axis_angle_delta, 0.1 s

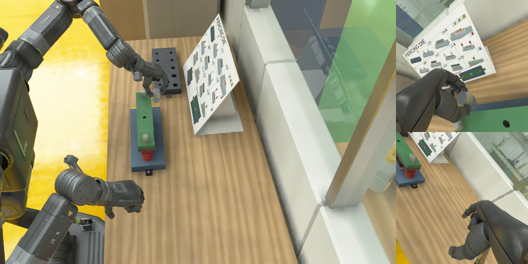R 372 -272 219, 0 0 -100, 91 42 0, 47, tips 15 4 124, 15 90 125, 6 43 74, -10 40 66, -21 39 60. L 480 224 178, 1 1 -100, -95 -32 -1, 25, tips 15 -25 124, 23 -64 126, 6 -64 126, -10 -42 56, -22 -42 51. Base. Camera 476 -871 1163, 10 67 -74, 99 -13 1

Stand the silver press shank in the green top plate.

right position: 0.0 0.0 0.0; rotation: 0.26 -0.96 0.06 0.1; gripper: 4.8; thumb: 0.0 0.0 0.0; index: 0.0 0.0 0.0; middle: 0.0 0.0 0.0; ring: 0.0 0.0 0.0; little: 0.0 0.0 0.0
left position: -3.4 -4.8 0.9; rotation: -0.10 0.07 0.99 2.8; gripper: 1.0; thumb: 0.2 -1.7 -0.4; index: -0.1 0.8 -0.2; middle: 0.0 0.9 -0.3; ring: 0.0 -0.1 -0.1; little: 0.1 0.0 0.0
base: 0.0 0.0 0.0
